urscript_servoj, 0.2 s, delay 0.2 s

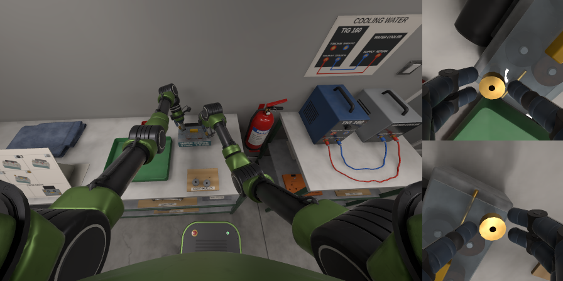R joints -22 31 70 9 -66 166, 650 24 963, -8 -5 -100, -81 -58 9, 31, tips 0 -25 145, 12 23 146, -12 23 146. L joints 0 52 32 20 -113 36, 696 190 965, 8 5 -100, -84 -54 -9, 30, tips 0 24 145, 12 -23 146, -12 -23 147. Torso joints 731. Base. Head 0 57. Camera 106 1 1724, 54 0 -84, 0 -100 0
servoj([-0.3872, 0.5348, 1.2149, 0.1486, -1.1561, 2.8911]) # right
rq_move(193) # right
set_thumb([0.000, -0.025, 0.145]) # right
set_index([0.012, 0.023, 0.146]) # right
set_middle([-0.012, 0.023, 0.146]) # right
servoj([-0.0058, 0.9013, 0.5613, 0.3468, -1.9646, 0.6291]) # left
rq_move(194) # left
set_thumb([0.000, 0.024, 0.145]) # left
set_index([0.012, -0.023, 0.146]) # left
set_middle([-0.012, -0.023, 0.147]) # left
set_torso([0.731])
set_base([0.000, 0.000, 0.0000])
set_head([0.0007, 0.9963])

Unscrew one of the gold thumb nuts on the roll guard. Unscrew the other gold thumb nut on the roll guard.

servoj([-0.3876, 0.5326, 1.2153, 0.1542, -1.1509, 2.8761]) # right
rq_move(212) # right
set_thumb([0.000, -0.019, 0.145]) # right
set_index([0.012, 0.019, 0.146]) # right
set_middle([-0.012, 0.018, 0.146]) # right
servoj([-0.0047, 0.9007, 0.5600, 0.3467, -1.9625, 0.6300]) # left
rq_move(216) # left
set_thumb([0.000, 0.018, 0.145]) # left
set_index([0.012, -0.018, 0.146]) # left
set_middle([-0.012, -0.018, 0.146]) # left
set_base([0.000, 0.000, -0.0001])
set_head([-0.0017, 0.9941])
